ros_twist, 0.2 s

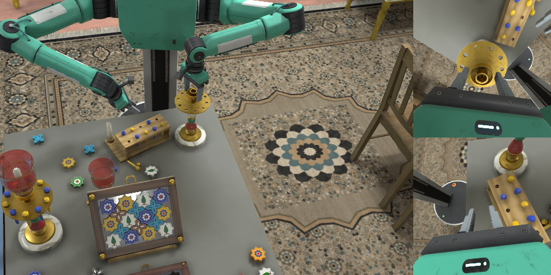R 435 -78 920, -23 54 -81, 92 39 0, 34. L 481 156 1061, 1 0 -100, -76 -65 -1, 63. Base. Camera 1793 105 2298, -66 6 -75, 1 100 7

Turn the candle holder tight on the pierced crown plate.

right_twist: {linear: {x: 0.000, y: 0.000, z: 0.000}, angular: {x: 0.00, y: 0.00, z: 0.00}}
right_gripper: {position: 0.034}
left_twist: {linear: {x: -0.002, y: 0.002, z: 0.002}, angular: {x: -0.02, y: -0.01, z: 2.00}}
left_gripper: {position: 0.063}
cmd_vel: {linear: {x: 0.000, y: 0.000}, angular: {z: 0.00}}
